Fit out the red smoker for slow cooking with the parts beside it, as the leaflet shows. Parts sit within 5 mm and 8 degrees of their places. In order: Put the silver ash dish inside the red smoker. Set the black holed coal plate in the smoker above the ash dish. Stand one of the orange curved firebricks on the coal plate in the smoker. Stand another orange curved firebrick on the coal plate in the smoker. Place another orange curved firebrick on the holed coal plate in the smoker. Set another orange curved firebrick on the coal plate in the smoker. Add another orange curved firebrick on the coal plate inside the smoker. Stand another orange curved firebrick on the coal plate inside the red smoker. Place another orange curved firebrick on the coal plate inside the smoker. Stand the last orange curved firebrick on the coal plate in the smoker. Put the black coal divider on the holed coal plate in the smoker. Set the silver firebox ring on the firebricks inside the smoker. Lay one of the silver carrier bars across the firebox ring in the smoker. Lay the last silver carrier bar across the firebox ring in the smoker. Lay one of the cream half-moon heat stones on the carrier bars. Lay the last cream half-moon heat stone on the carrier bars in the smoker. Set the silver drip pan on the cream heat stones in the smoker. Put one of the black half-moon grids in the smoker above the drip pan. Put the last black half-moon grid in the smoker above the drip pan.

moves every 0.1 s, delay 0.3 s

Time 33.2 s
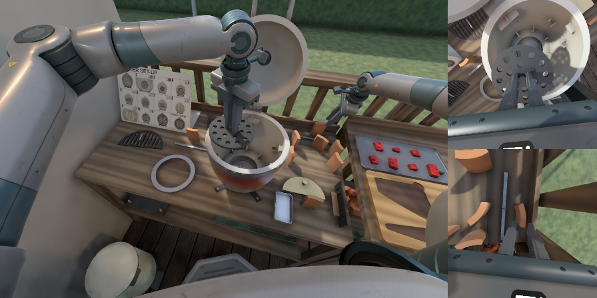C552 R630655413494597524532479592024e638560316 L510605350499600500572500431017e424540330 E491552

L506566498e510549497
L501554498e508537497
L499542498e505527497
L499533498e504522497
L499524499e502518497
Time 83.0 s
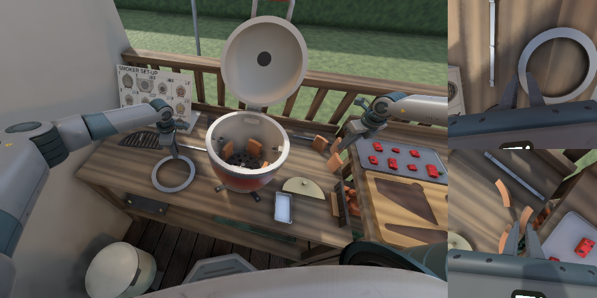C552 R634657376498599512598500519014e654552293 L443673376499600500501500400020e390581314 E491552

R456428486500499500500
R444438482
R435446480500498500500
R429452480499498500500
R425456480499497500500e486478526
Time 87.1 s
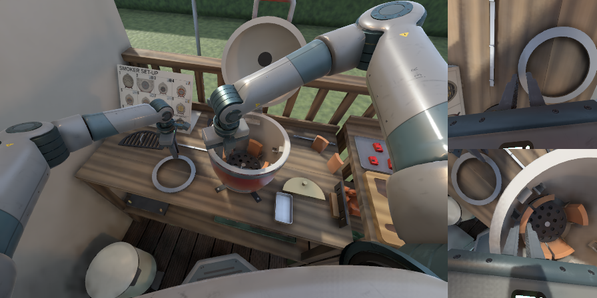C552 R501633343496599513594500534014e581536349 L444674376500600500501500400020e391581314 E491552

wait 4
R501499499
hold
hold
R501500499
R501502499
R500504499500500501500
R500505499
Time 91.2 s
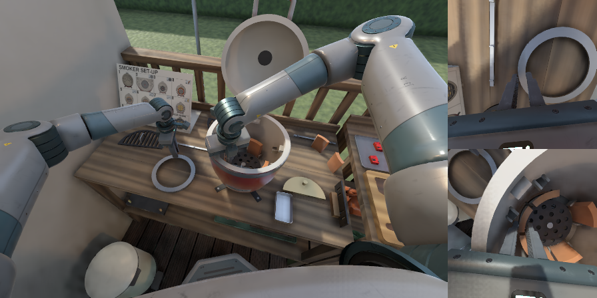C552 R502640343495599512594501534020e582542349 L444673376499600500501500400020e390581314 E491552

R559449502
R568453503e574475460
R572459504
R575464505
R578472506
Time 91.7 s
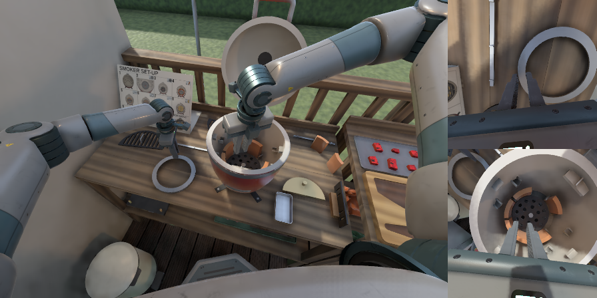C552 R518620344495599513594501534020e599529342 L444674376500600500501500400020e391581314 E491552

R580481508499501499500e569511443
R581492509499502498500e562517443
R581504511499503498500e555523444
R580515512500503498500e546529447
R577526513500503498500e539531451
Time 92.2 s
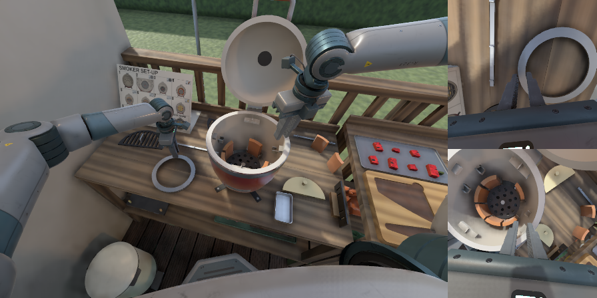C552 R550607347494599512594501533020e632526320 L443673377499600500501500400020e390581315 E491552

R575533512500503499500e532533454
R572540511e526530458
R570544509500502499500
R566549508
R563552506
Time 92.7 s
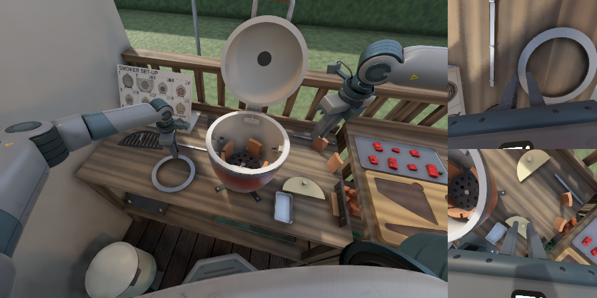C552 R583615353495599511596501530020e652538296 L443673377499600500501500400020e390581315 E491552

R560555504
R554553502
R547548501
R538540500
R530531500
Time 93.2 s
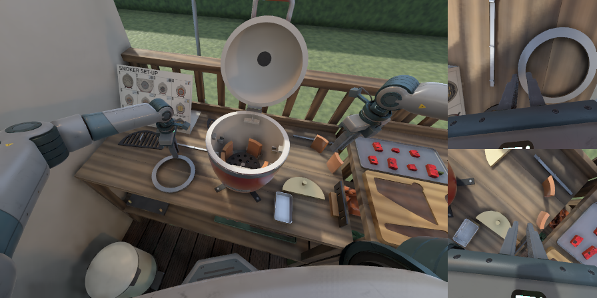C552 R610637356496599511596501528020e660549281 L443673377499600500501500400020e390581315 E491552

R523523499501500499500
R517517499
R512512500
hold
R502502500
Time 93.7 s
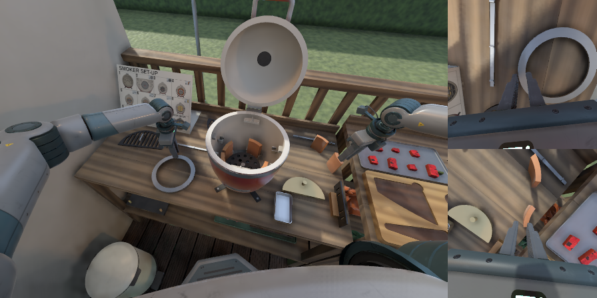C552 R625653356496599511596500528020e661552278 L443673377499600500501500400020e390581315 E491552

R500499499
hold
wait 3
R498498499
hold
hold
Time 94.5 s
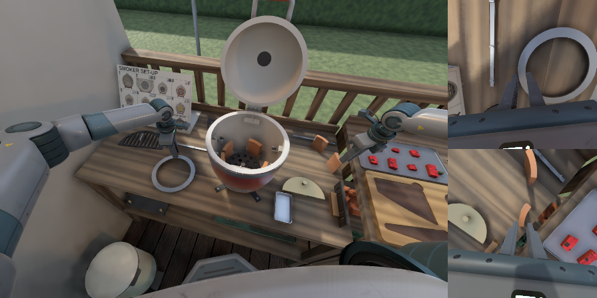C552 R628656357497599512596500528020e661553278 L443673377499600500501500400020e390581315 E491552

hold
R498504500500500500514
R497511501500501500500
R497516502
R497517502
R498515501
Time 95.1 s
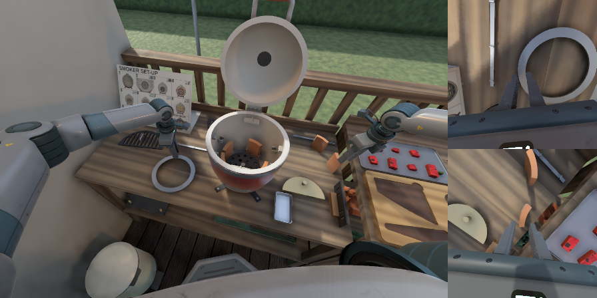C552 R627657357497599512596500528034e661553278 L443673377499600500501500400020e390581315 E491552

R499513500
R499508499
hold
hold
hold
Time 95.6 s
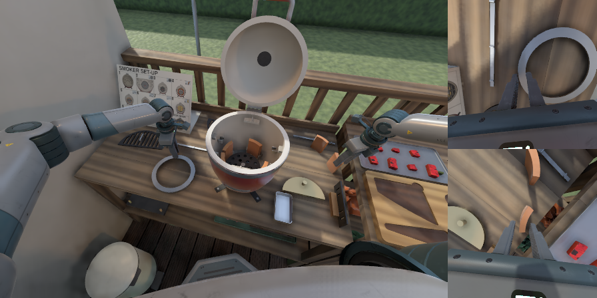C552 R627664358497599511596500527034e659553282 L443673377499600500501500400020e390581315 E491552

R499498499501500500466
hold
hold
R499499499500500500500
R499497499
R499487499500501500500
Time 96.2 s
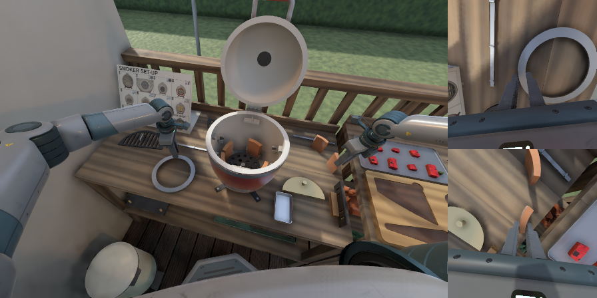C552 R627664358497599512596500528014e659554283 L443673377499600500501500400020e390581315 E491552

R499473499500502500500
R498453499500506500500
R497438499500511500500
R493426499500516500500
R489420499500520500500
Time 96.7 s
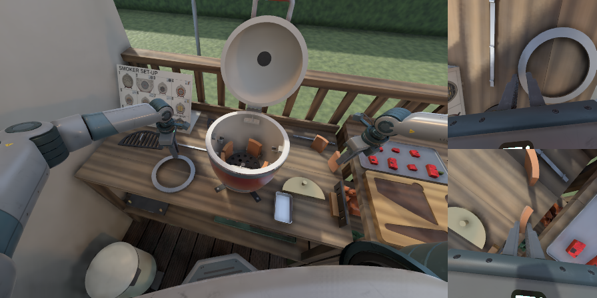C552 R626659358497599512597500526014e660553281 L443673376499600500501500400020e390581314 E491552

R482418499500523500500
R475419499499526500500
R466423499499528500500
R458428500500529499500
R448436499500530499500
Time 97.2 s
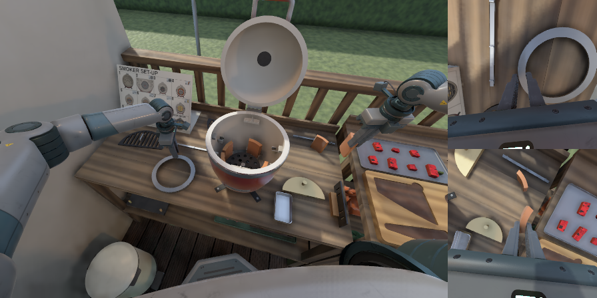C552 R623632358499599513600500504014e662551274 L443673377499600500501500400020e390581315 E491552

R439443498500531500500e479470547
R431453497500531500500
R426461497500531500500
R422470496500530500500
R420478495500530501500
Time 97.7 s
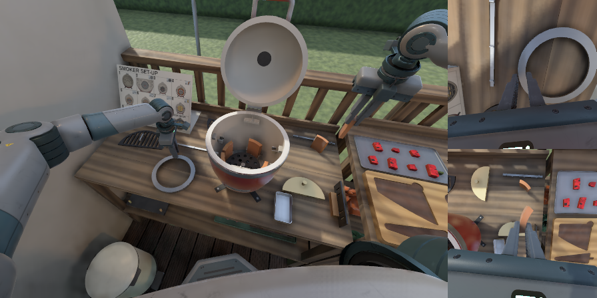C552 R602600358506599511590500457014e658543286 L443673377499600500501500400020e390581315 E491552

R418485494500529501500e448468559
R417490494500528501500e442469557
R416495494500526500500e436471556
R415499495500524500500e432477553
R415504497500521500500e427482550
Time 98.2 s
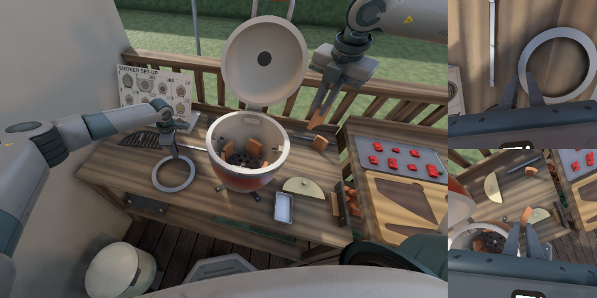C552 R570590356510599507564499423014e641529311 L443673376499600500501500400020e390581314 E491552

R416508502500517501500e425488545
R422516509500511501500
R430525518
R446537529
R462547537
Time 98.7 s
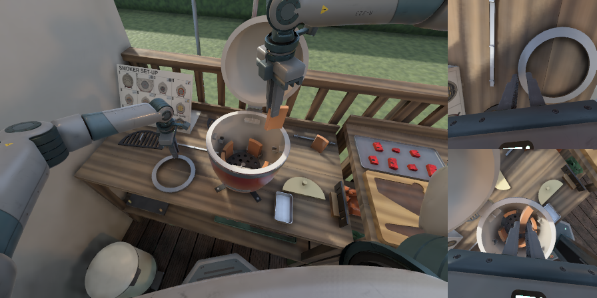C552 R534591356512599503536499407014e612518333 L444673376499600500501500400020e390581314 E491552

R478554534
R488557526
R495557515
R499555506e493531507
R502548501
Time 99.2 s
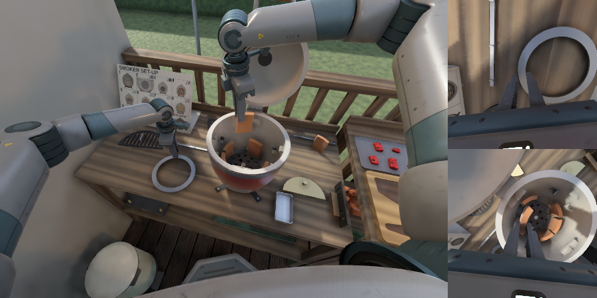C552 R514609368512599502533498406014e589526345 L444673376499600500501500400020e391581314 E491552

R502539500501500500500
R501529500
R501522499
R500512499
R500505499
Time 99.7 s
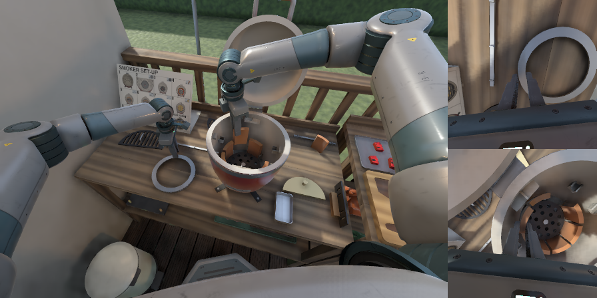C552 R513630370512599503534499406014e585538348 L444673376499600500501500400020e390581314 E491552

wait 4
R501499499
R502499499
hold
hold
hold
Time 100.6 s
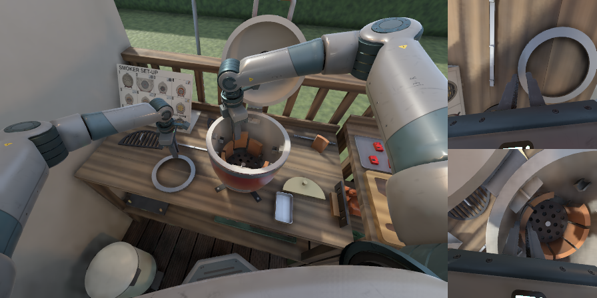C552 R514634371512599504534500406014e585542349 L444673376499600500501500400020e390581314 E491552

hold
R500500499
R499503499501500500500
R499507498
R499511498
R500514498
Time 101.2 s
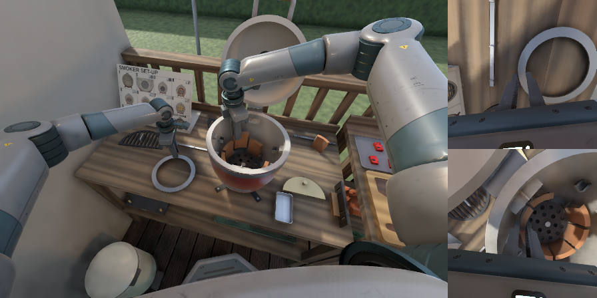C552 R514635371512599504534500406014e585542349 L444673376499600500501500400020e390581314 E491552

R500515498
R501515497
R500513497
R500509497
hold
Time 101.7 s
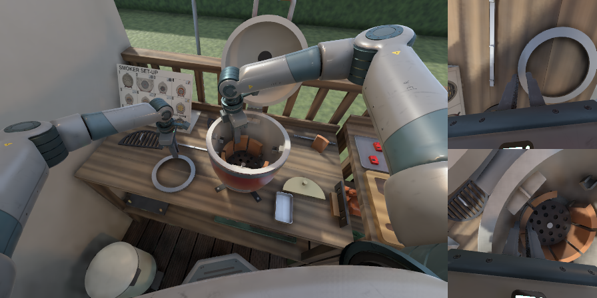C552 R514640370512599504534500406014e584545349 L444673376499600500501500400020e390581314 E491552

hold
hold
R500499499
hold
hold
hold
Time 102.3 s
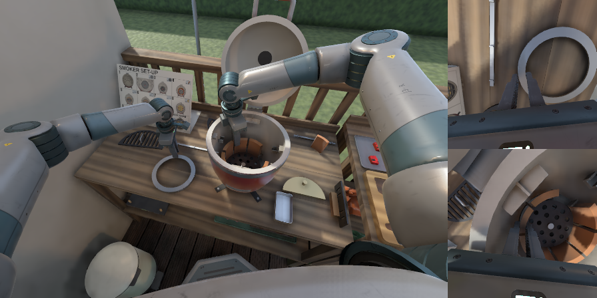C552 R514643370512599504534500406014e584548349 L444673376499600500501500400020e390581314 E491552

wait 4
R500499499500500500510
R500499499500500500506
hold
hold
R500496499
R501486499
R503472498500499500500
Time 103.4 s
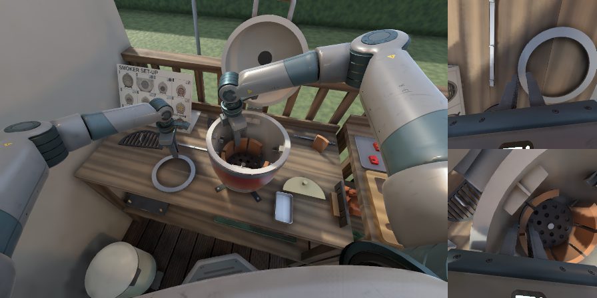C552 R514643370512599504534500406020e584548349 L444673376499600500501500400020e390581314 E491552

R512458494500494500500
R523449488499488501500
R538445482499481501500
R549445477499476501500
R557448474499472501500e565473467
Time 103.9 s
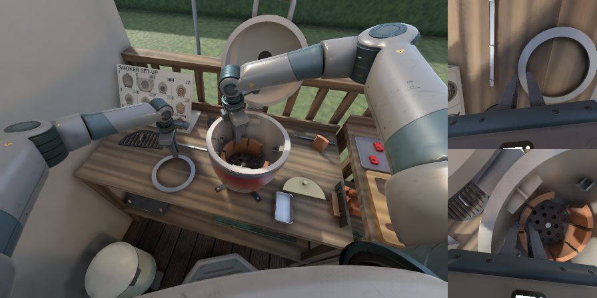C552 R515636369512599505535500406020e586543348 L444673376500600500501500400020e390581314 E491552

R560452474498469501500e568477461
R564459477498467501500
R568467482497465501500
R572479491497464501500
R574490499497463500500
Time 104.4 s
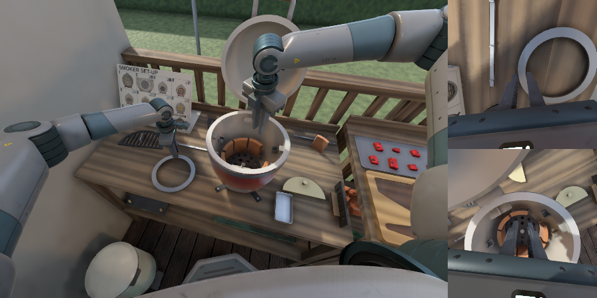C552 R534613361507599507565501424020e611531337 L444673376499600500501500400020e390581314 E491552

R573505508497462500500e550520453
R570516516497461500500e538519460
R566526523497461500500
R562532527498461499500
R558536531499462499500
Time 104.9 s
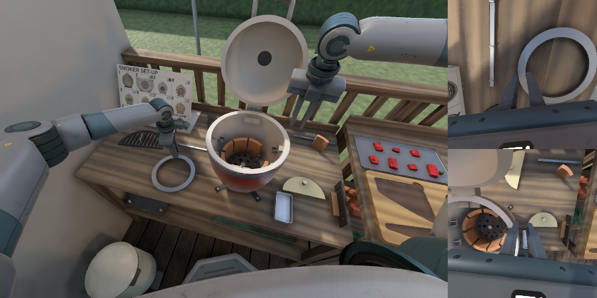C552 R564605358502600506595500468020e639534315 L443673377499600500501500400020e390581315 E491552

R555539534499463499500
R551543538499464499500
R548546541499465498500e491512514
R543550543500466498500
R539551542500469498500
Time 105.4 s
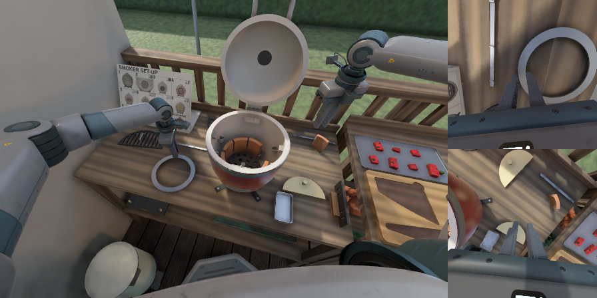C552 R591619370499600502597501524020e648542305 L443672377499600500501500400020e390581315 E491552

R532549536501474499500
R525544529501480499500
R517537520501486499500
R510531514501490499500
R505525508501492499500
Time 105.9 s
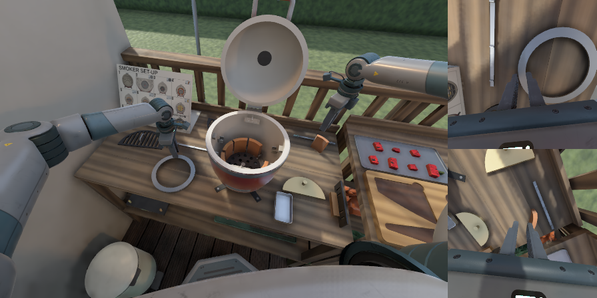C552 R610640387500600499576501566020e643549312 L443673376499600500501500400020e390581314 E491552

R502519504
R500511501501497500500
hold
hold
R499499499
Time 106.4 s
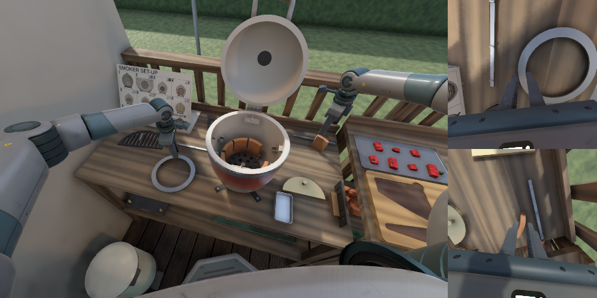C552 R616654394500600499564500577020e638556317 L443673376499600500501500400020e390581314 E491552

hold
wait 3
R498498498
hold
hold
hold
